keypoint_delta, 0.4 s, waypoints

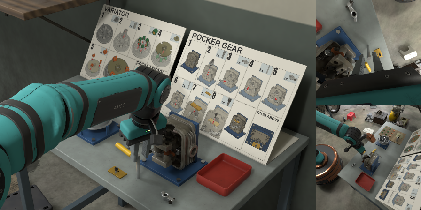R -46 671 923, -12 98 17, -83 0 -56, 24. Camera 756, 0 49 87, 100 0 0

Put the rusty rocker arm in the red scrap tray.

R530440486504500500509503492
